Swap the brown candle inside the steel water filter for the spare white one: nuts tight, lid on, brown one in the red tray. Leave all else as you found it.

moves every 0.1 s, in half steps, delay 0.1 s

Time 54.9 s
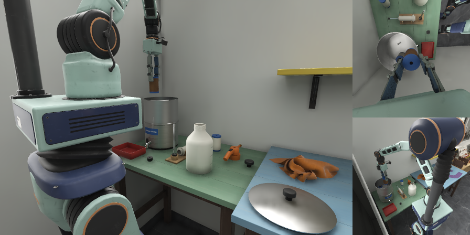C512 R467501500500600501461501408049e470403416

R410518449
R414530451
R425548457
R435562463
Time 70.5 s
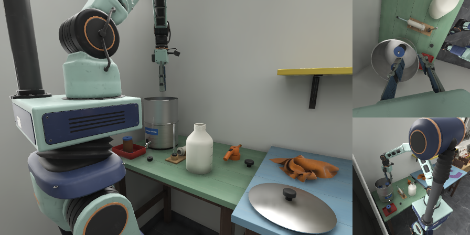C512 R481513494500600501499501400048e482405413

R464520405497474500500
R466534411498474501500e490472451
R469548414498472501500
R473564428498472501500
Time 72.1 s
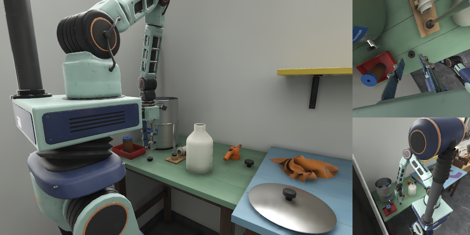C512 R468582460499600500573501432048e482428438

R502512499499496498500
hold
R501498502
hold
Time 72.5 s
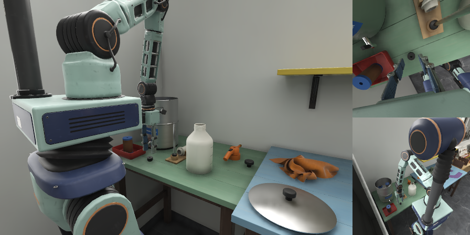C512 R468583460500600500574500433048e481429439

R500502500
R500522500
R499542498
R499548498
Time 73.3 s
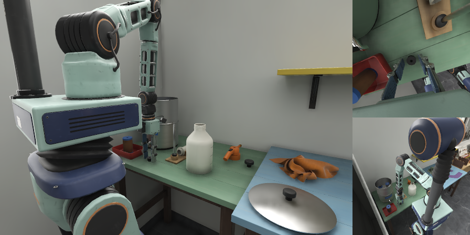C512 R468594460500600501574501433048e472437447

hold
R500500500
R501500502499500498460
R500500500500500500460
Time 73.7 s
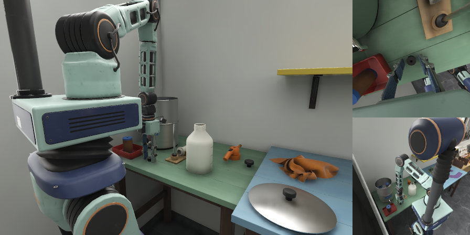C512 R468594460500600500574500433048e472437448

R500500500500500500460
R500500500500500500460
R500500500500500500470
hold
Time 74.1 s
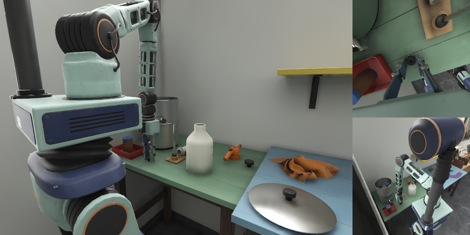C512 R468594460500600500574500433029e472437448

hold
hold
R500462500500494500500
R500424500500488500500
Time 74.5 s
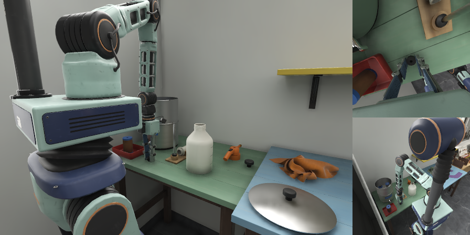C512 R468591460500600500575500434028e474434445

R502402499500486500500
R502396499498486501500
R500390497498486501500
R500388497498486501500
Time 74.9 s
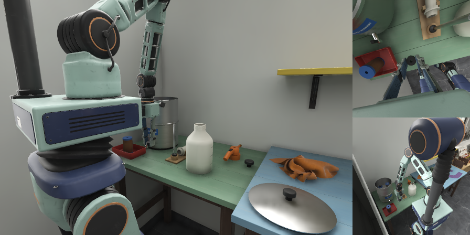C512 R468568460500600501582500443028e487419427

R500392500498486501500
R501392502498488501500
R503392508498488501500
R506392515498486501500
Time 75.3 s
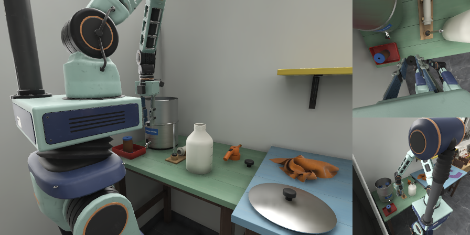C512 R469544461500600501587500451028e489406409

R509400530498486501500
R515404546498486501500
R522420563498486501500
R529436582500486500500
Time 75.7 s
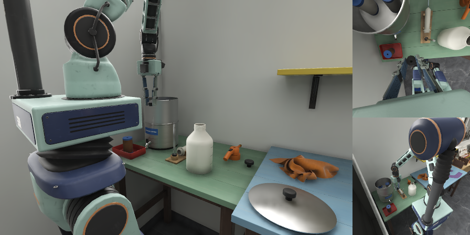C512 R472524471500600500592500461028e489403401

R533460594500486500500
R536480602500486500500
R540498604502486499500
R537510601502488499500
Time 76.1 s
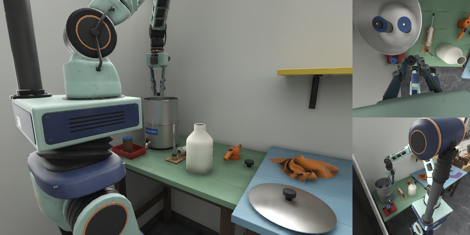C512 R481519492500600499596500471028e495413414

R535520598503488500500
R532530590503488500500
R524542564502486499500
R513546535503486498500
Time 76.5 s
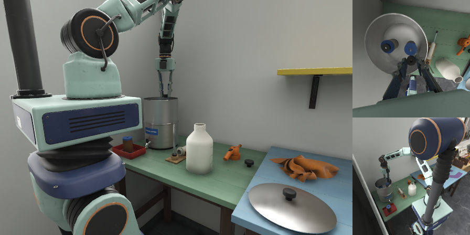C512 R487525510499600499598501480028e497428428

R505530514
hold
R500500500500500500500
hold
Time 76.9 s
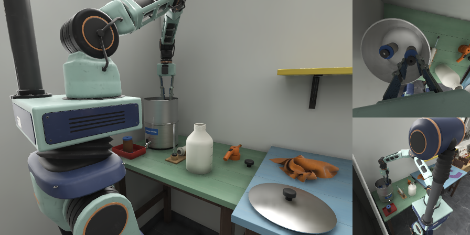C512 R488529512500600500599500484028e498430429

hold
R500502500
R500504500
R500508500
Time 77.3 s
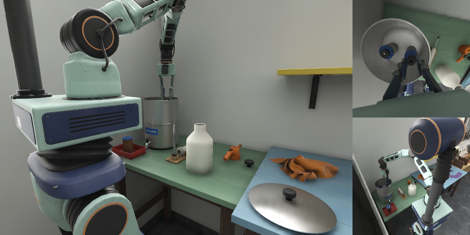C512 R488529512500600500599500484028e498430430

R500512500
R500512500
R500510500
R500510500
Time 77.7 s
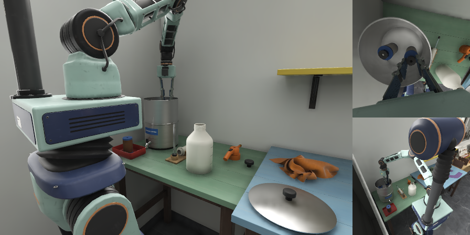C512 R488532512500600500599500484028e498431430

R500510500
R500510500
R500510500
R501510502
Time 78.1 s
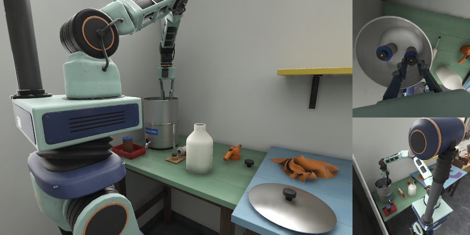C512 R488534512500600500599500484028e498432431

R500500500
hold
hold
hold
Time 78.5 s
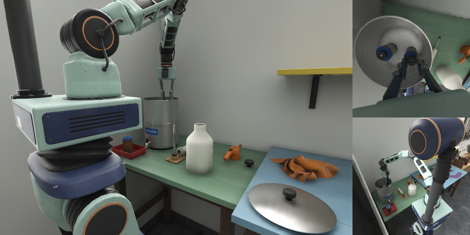C512 R488534512500600500599500483028e498432431

hold
hold
R501500502500546500500
R501500502500592500500
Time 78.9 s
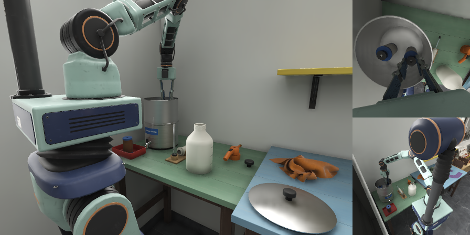C512 R488534512500600500595500470028e497431431

R501500502500608500500
R501500502500610500500
R501500502500608500500
R501500502500610500500
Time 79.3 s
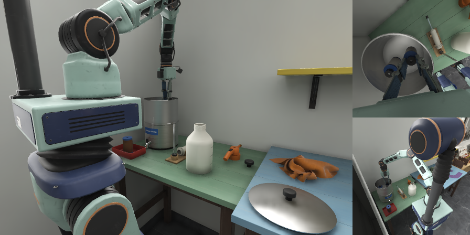C512 R488534512500600500543500410028e491427432

R501500502500610500500
R501500502500610500500
R501500502500610500500
R501500502500608500500
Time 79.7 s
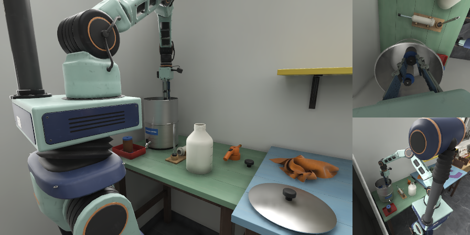C512 R488534512500600500460500408028e485424434

R502500499500608500500
R502500499500608500500
R500500500500608500500
R500500500500610500500
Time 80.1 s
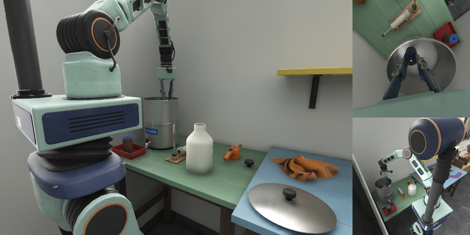C512 R488534512500600500405500468028e478422435

R500500500500608500500
R500502500500610500500
R500502500500610500500
R500502500500608500500
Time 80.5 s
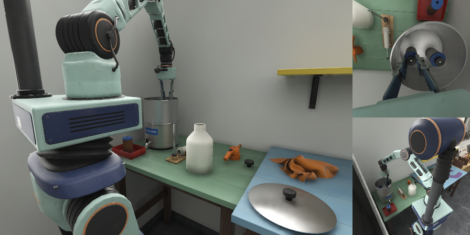C512 R488534512500600500412501548028e471421437

R500502500500608500500
R499502498501608502500
R499502498501610502500
R498502501498610501500
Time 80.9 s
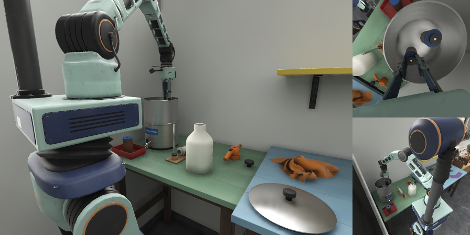C512 R489534512500600500476500597028e465421439

R498502501498610501500
R498502501500608500500
R498502501500612500500
R498502501500610500500
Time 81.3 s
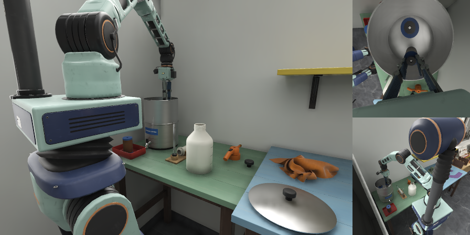C512 R489534512500600500557500582028e459422441

R498502501500610500500
R498502501500612500500
R498502501500608500500
R498502501500606500500
